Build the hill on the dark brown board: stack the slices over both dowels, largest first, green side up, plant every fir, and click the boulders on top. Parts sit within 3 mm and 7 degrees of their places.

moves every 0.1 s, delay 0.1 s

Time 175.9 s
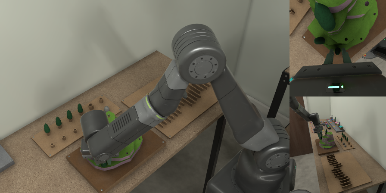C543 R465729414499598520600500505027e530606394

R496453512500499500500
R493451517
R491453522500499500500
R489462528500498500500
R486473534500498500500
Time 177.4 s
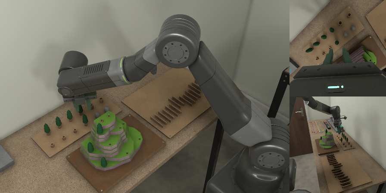C543 R444716463498598520599500515030e520615418

R500511504
R501503501
hold
hold
hold
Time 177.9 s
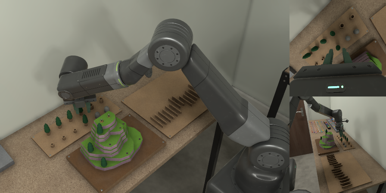C543 R443722466497598520599500515030e516618420

hold
hold
hold
hold
hold
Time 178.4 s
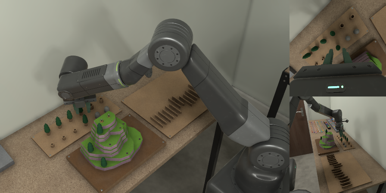C543 R443722466497598520599500515030e516618420

hold
hold
R502507500
R502516501500499501500
R501520501
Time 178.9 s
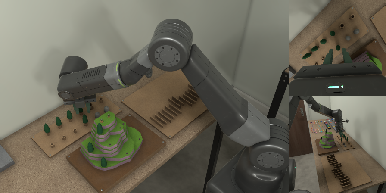C543 R443723465497598520599500515030e516619420

R501518500
R501515499
R502512500
R502507500
hold
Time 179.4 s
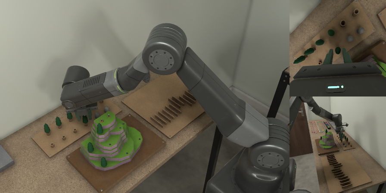C543 R443733466496598520599500516030e513622421

hold
R501498500500500500497
hold
R501499500
R501500500500500500497
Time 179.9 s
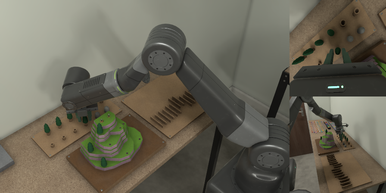C543 R443733466497598520599500516027e513623421

hold
R502499500500500500497
hold
R501498500500500500497
R501499500
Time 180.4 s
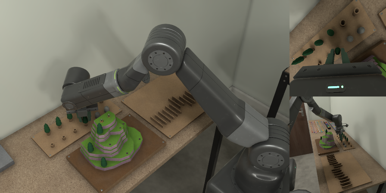C543 R443734466497598520599500516021e513623421

R501499500500500500497
hold
R501499500500500501497
hold
hold
R501485500
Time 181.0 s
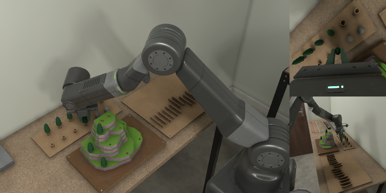C543 R443734466496598520599501516018e513623421

R502470498
R506459493
R510455488
R513454483500499500500
R515455479500498499500
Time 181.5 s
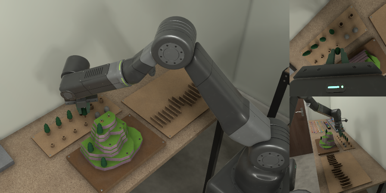C543 R444718463496598520599501516018e520615418

R516456478
R517458477500499500500
R521465472500498500500
R524471467500497500500
R526477463500497500500
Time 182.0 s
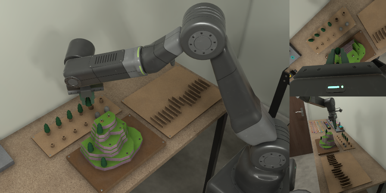C543 R453696450496598520598500519018e535602411

R527482462500498500500
R529489460500498500500
R528498461499497500500
R522515470
R515531481500499499500
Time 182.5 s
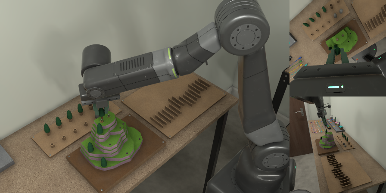C543 R467689429494598520597501524018e552593402

R507538491500499499500
R502536497
R501528500
R501519501
R501509501
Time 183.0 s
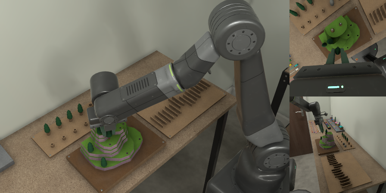C543 R470706424495598520597500526018e547595400

hold
hold
hold
R501503500
R501506499
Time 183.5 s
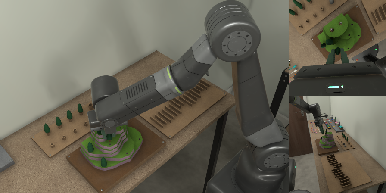C543 R470709424495598519597500526018e546596400

R501506500
R501505500
R501504500
R501505500
R501506501
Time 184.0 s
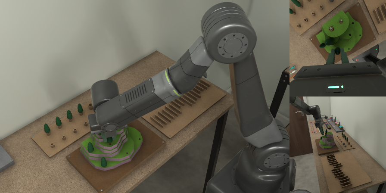C543 R470712424495598520597500526018e544597400

R502508501
R502509501
R501509500
R501505500
hold
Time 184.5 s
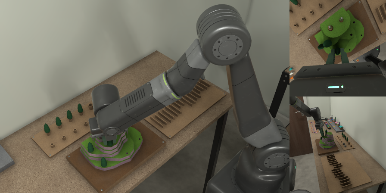C543 R470716424495598520597500526018e542598400

R501499501
R501497501
hold
hold
hold
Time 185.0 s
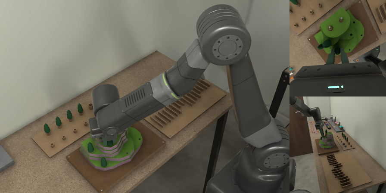C543 R470716424495598519597500526018e542598400

hold
R501499500500500500509
hold
hold
hold
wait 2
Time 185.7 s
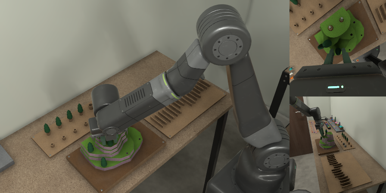C543 R470716424495598520597500526027e542598400

hold
hold
R501500501
hold
hold
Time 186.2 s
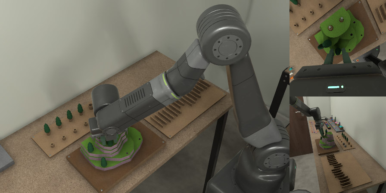C543 R470716424495598520597500526027e542598400

hold
R502484500
R501469501500500500503
R499458504
R495456510500499500500
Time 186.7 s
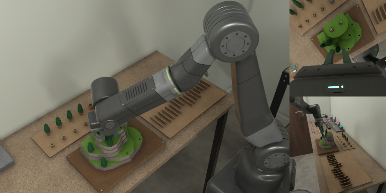C543 R470708424495598519597500526027e545596400

R487469523500497500500
R478488536500495500500
R474505543500495500500
R474514543500495500500
R475518542500495500500
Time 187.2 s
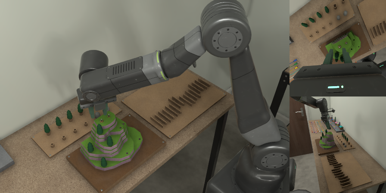C543 R460699440494598519595500532030e544597406

R475519541500494501500
R476520541500494501500
R476520541501495501500
R475520541501495500500
R476519540500495500500
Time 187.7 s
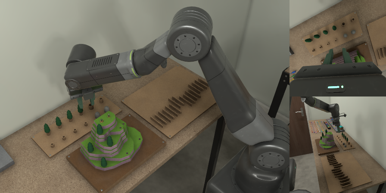C543 R446710463492598518591500542030e527608417

R478518537500495501500
R481517532501496501500
R487518522501497501500
R494517513
R499509505
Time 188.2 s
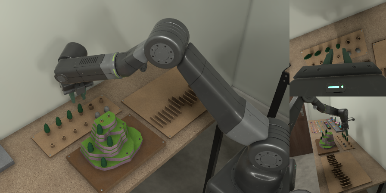C543 R436721479491598517588500548030e515622427

R501502501500500500500
hold
hold
R501508500
R502516500
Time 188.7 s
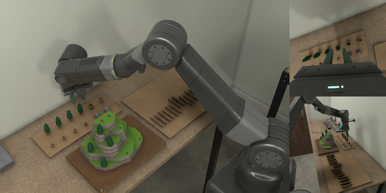C543 R436723480490598517588500548030e513624429

R502520499
R501518500
R501515500
R501512500
hold
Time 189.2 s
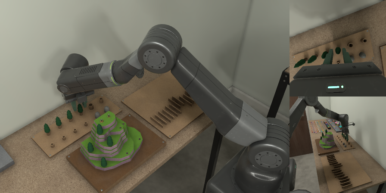C543 R436732480491598517588500548030e511628430

hold
hold
R502499500500499501497
hold
R501499500500500500500
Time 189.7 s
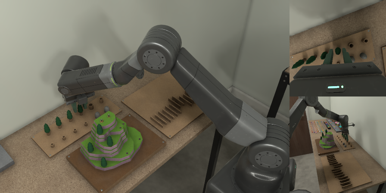C543 R436734480490598517587500549030e510628430

R501499500500500500497
R501499500500500500500
R502499500500500500497
hold
R501499500500500500497
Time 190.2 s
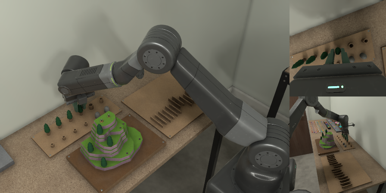C543 R436734480490598517587500549021e510628430

hold
R501499500500500500497
hold
hold
R501499500500500501497
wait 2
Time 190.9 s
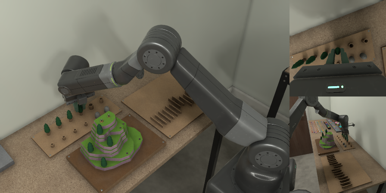C543 R436734480490598517587500549018e510628430

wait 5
R501483499500500500500
R503468497
R510460489500499500500
R519461480500498500500
R524462473500497500500
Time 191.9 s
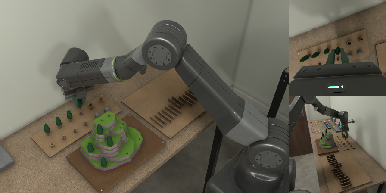C543 R437723478490598517587500549018e515622427

R527464470500496500500
R528466469500496500500
R528466469500496500500
R529467469500496500500
R529469468499496499500
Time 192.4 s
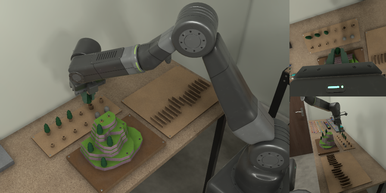C543 R451704462488598517583500555018e532605417

R531476466499496499500
R534485463500495500500
R535494461500495500500
R536501461500495499500
R534510462499495499500
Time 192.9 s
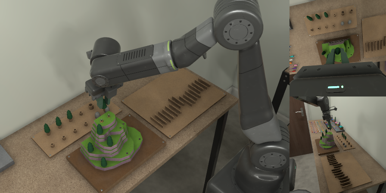C543 R467694443487598516578500562018e552594407

R533517464499495500500
R528527469500496500500
R522536476500497500500
R513541486
R506538495
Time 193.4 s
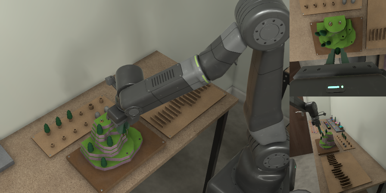C543 R483706425486598515573500568018e561591402

R502530499
R500521500
R501511500
R501503500
hold
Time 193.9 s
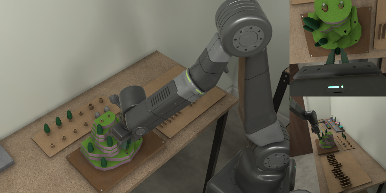C543 R484720424486598515573500568018e551594401

hold
R501502500
R501505499
R501506499
R501505500
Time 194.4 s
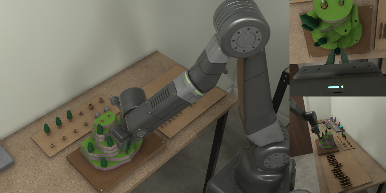C543 R484722423486598515573500568018e550594401

R502505501
R502505501
R501507500
R501508500
R501509501
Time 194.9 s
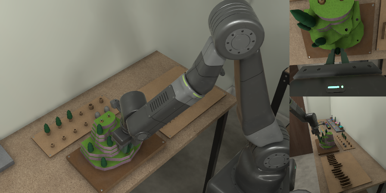C543 R484725423486598515573500568018e548595401

R500508501
R500505500
hold
R501500500
R501497501
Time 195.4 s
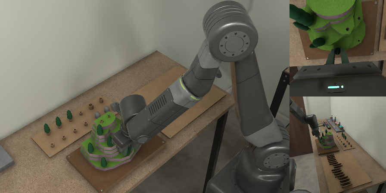C543 R484728423486598515573500568018e545597401

R501497501
hold
R501499500
hold
R501499500500499500509
hold
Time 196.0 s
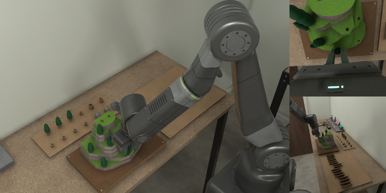C543 R484727423486598515573500568018e546596401

hold
hold
hold
hold
hold
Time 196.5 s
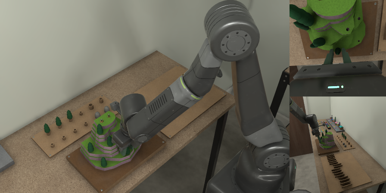C543 R484727423486598514572500569027e546596401

hold
hold
R501485500
R500468501500500500503
R497456504
R492453509
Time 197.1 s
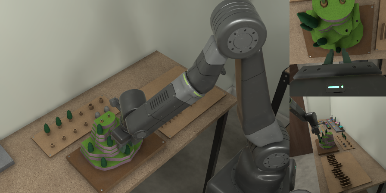C543 R484721423486598515572500569027e551594401

R483455515
R475461521500499500500
R468471527500498500500
R464482531500498500500
R462496532500498500500
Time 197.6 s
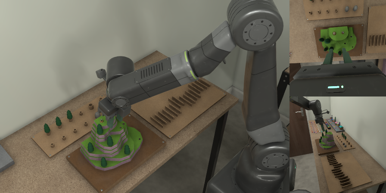C543 R473699432486598514571500570030e556592404

R462508532500498500500
R462516532
R463520531501498501500
R464521531501498501500
R464521531500498501500
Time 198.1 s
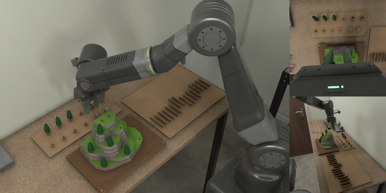C543 R452704450486598513569500573030e536602412

R463521531500498501500
R464520530
R467519528501498500500
R471519525
R480519517500499501500
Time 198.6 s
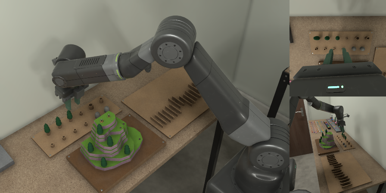C543 R433715466486598513566500575030e517618422

R490517509
R497509503
hold
R501499500
hold
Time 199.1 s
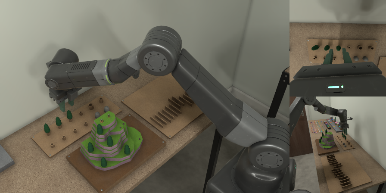C543 R426722471485598513566500575030e510626425

hold
hold
R503507500
R504515501
R503520501
R501518500
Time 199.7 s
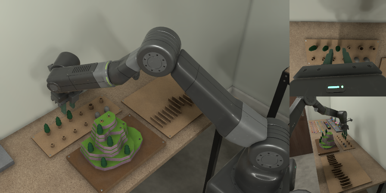C543 R427727472485598513566500575030e510627426

R501515500
R502511500
R502507500
hold
hold
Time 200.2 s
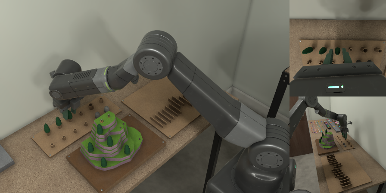C543 R427734472485598513566500575030e507630426

R501498500500500500497
hold
hold
hold
R502499500500500500497
hold
